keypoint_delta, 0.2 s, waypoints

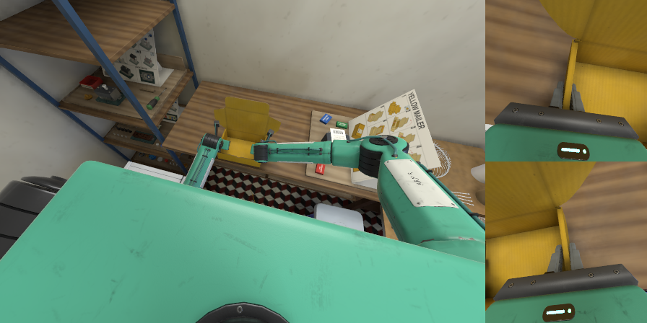R 108 733 468, 13 82 56, 97 1 -25, 15. L -112 752 526, 10 83 55, 97 4 -24, 13. Base. Head 15 61. Camera 777, 0 88 48, 100 0 0

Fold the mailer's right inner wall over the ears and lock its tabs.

R501498501507501499494501502 L500506499497498503506498501 B500500500 E500500
